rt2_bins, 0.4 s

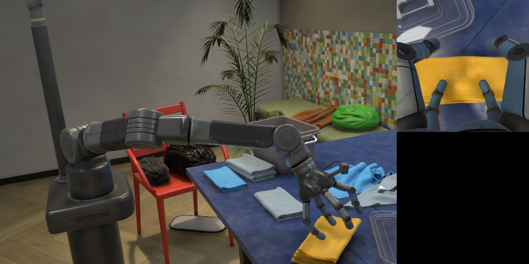R 614 -512 835, 36 -43 -83, -92 -1 -40, 99, tips 0 -58 147, 58 0 147, 0 58 147, -57 0 147. Camera 44 -1432 1400, 23 93 -27, 96 -26 -10

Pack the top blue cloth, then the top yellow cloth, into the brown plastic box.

0 128 128 120 128 128 128 85 128 128 128 128 128 128 128 128 128 128 128 128
